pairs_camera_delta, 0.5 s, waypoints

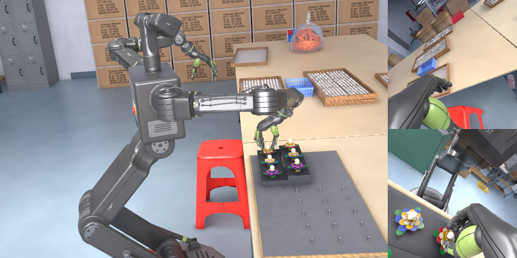R 296 68 1858, 9 93 35, -98 2 19, 24, tips 15 28 125, 21 66 126, 4 67 126, -13 67 122, -28 68 109. L 51 -264 2285, 9 93 35, -97 15 -17, 96, tips 15 12 123, 21 -106 124, 4 -106 125, -13 -107 122, -28 -104 102. Base. Camera 815, -9 -93 -35

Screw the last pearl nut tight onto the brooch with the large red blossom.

R: position x=+2 y=-1 z=+1 rotation rx=-6.0 ry=-58.2 rz=-22.0 grip=+1 thumb thumb_x=+0 thumb_y=+0 thumb_z=+0 index index_x=+0 index_y=+1 index_z=+0 middle middle_x=+0 middle_y=+0 middle_z=+0 ring ring_x=+0 ring_y=+0 ring_z=+0 little little_x=+0 little_y=+0 little_z=+0 | L: position x=+0 y=+0 z=+0 rotation rx=+0.0 ry=+0.0 rz=-0.1 | base forward=+0 left=+0 turn_left=+0.0
